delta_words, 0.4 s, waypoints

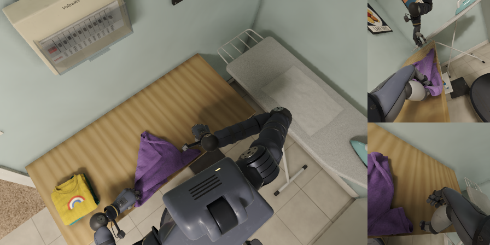R 68 1174 397, 1 100 -5, -28 5 96, 51, tips 15 14 124, 21 80 125, 4 79 125, -13 80 122, -28 82 109. L -216 1236 118, 27 94 22, -62 35 -71, 0, tips 13 -42 125, 22 -49 125, 6 -52 126, -13 -47 122, -27 -49 109. Base. Camera 1266, 0 92 38, 100 0 0

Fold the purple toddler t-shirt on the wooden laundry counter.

R left 40 up 20 away 8 tipaway 4 ccw 14 tipleft 2 open 1t500500500i500500500m500500500r500499500l500500500 L right 0t507465481i497520490m499511494r500500500l500500500
